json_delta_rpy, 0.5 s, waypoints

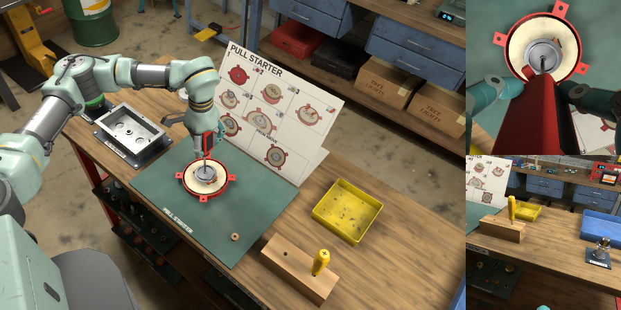R 314 -410 312, 79 60 -12, 52 -76 -38, 142, tips 0 -82 147, 71 41 147, -71 41 147. L 498 368 186, 0 0 -100, -36 93 0, 39, tips 0 23 145, 25 -15 146, -27 -15 146. Base. Camera 251 -227 950, 31 54 -78, 88 -47 3

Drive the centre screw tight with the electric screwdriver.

{"right": {"position": {"x": -0.7, "y": -1.0, "z": -0.1}}, "left": {"position": {"x": -0.9, "y": -1.6, "z": -13.0}, "grip": 0.17, "thumb": {"thumb_x": -1.0, "thumb_y": -20.8, "thumb_z": -10.7}, "index": {"index_x": -31.0, "index_y": 16.1, "index_z": -17.5}, "middle": {"middle_x": 33.0, "middle_y": 16.6, "middle_z": -18.6}}, "base": {"forward": 0.0, "left": 0.1, "turn_left": 0.0}}
